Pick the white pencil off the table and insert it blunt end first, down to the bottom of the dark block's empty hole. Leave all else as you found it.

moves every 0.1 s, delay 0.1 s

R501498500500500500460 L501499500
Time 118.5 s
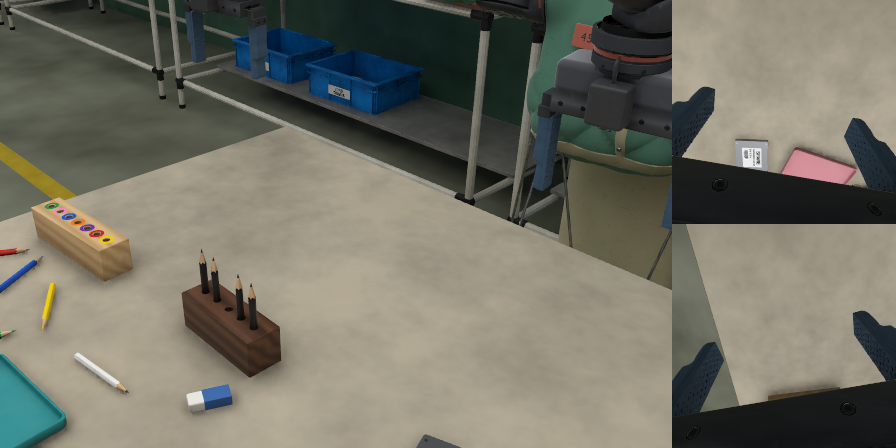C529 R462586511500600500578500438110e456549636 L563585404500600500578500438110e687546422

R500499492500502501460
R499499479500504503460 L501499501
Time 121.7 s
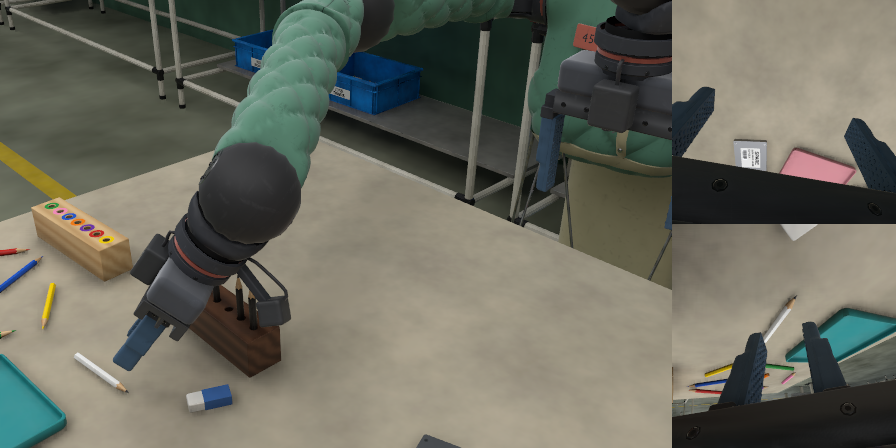C529 R449623397441581502492497400031e508565521 L563585404500600500578500438110e687546422

R490513504499500500500
R491511505
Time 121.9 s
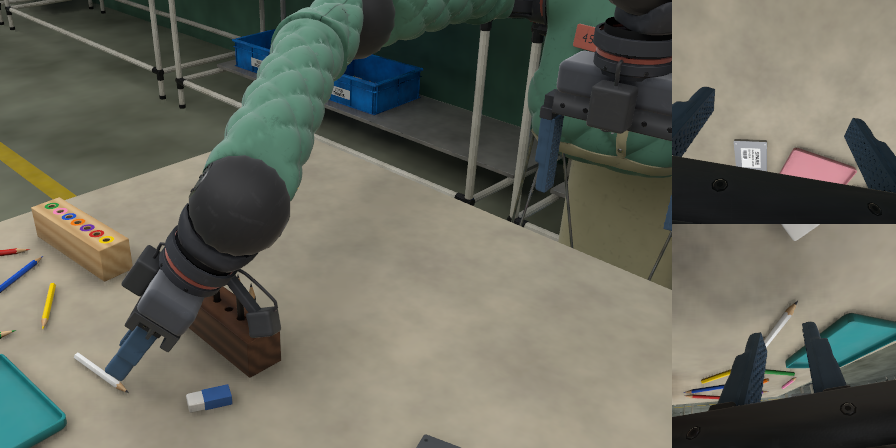C529 R447626397441581502492497400031e508567520 L563585404500600500578500438110e687546422

R492510505
R494508504
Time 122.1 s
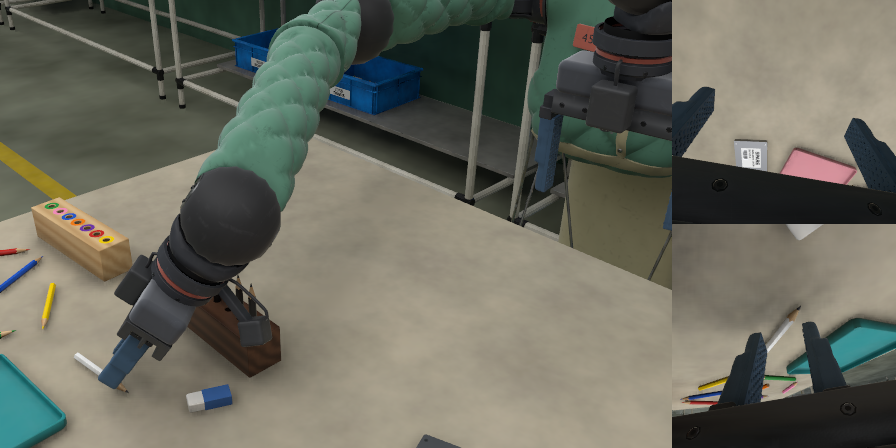C529 R444629397441581502492496400031e508569520 L563585404500600500578500438110e687546422

R496505503
R497502503
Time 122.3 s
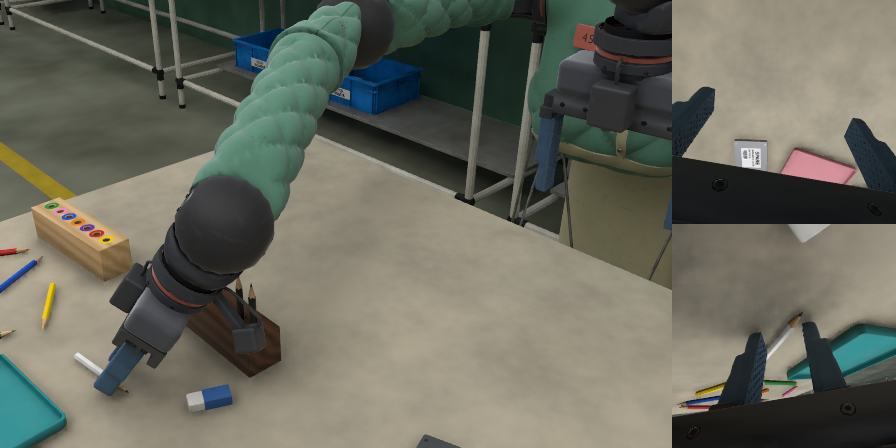C529 R443631397441581502492496400031e508571520 L563585404500600500578500438110e687546422

hold
hold
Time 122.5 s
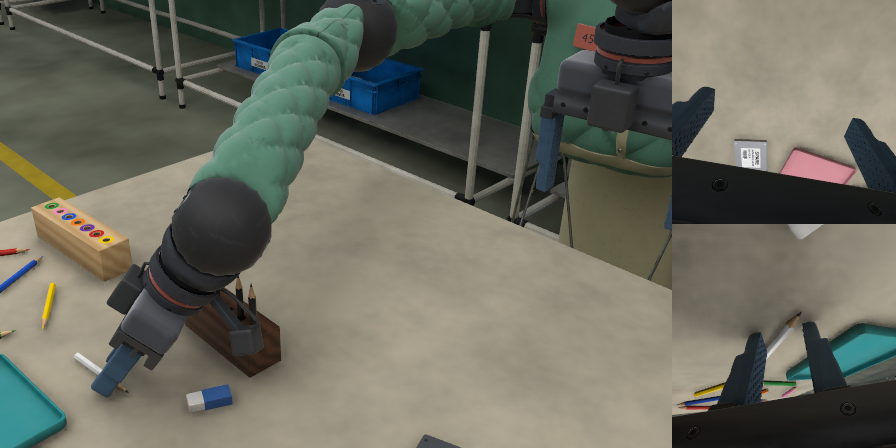C529 R443631397441581502492496400032e509572519 L563585404500600500578500438110e687546422

hold
R499501504500500500494
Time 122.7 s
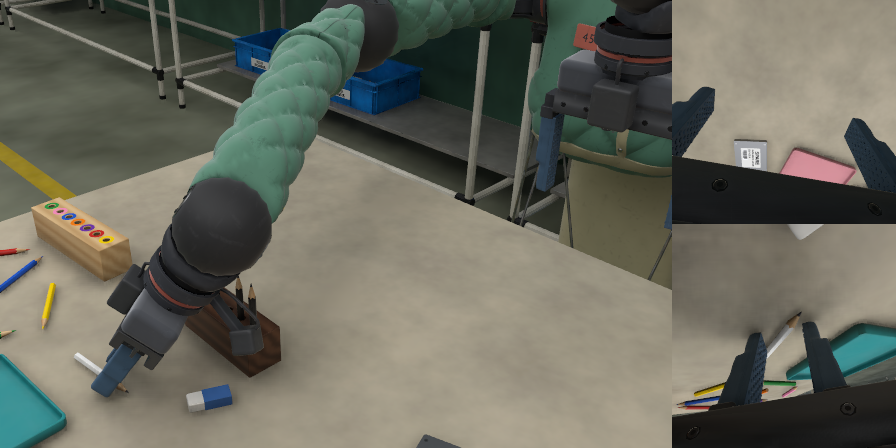C529 R443631397441581502492496400032e509572519 L563585404500600500578500438110e687546422

hold
hold
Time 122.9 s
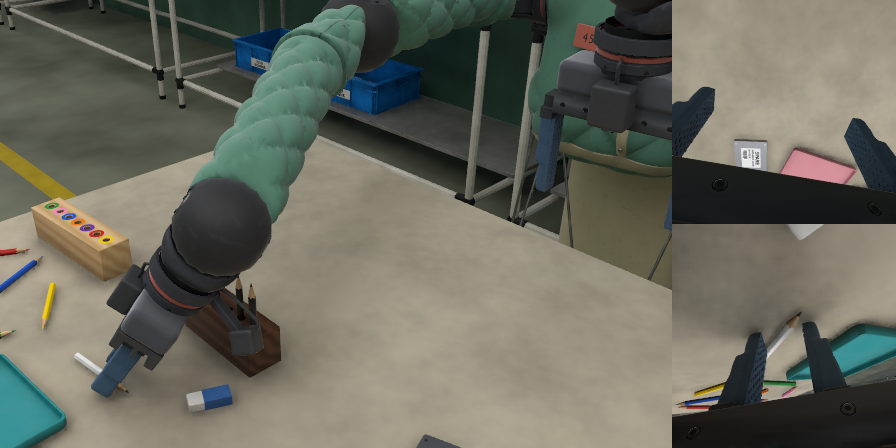C529 R443631397441581502492497400030e509572519 L563585404500600500578500438110e687546422

R500501504499500500494
hold
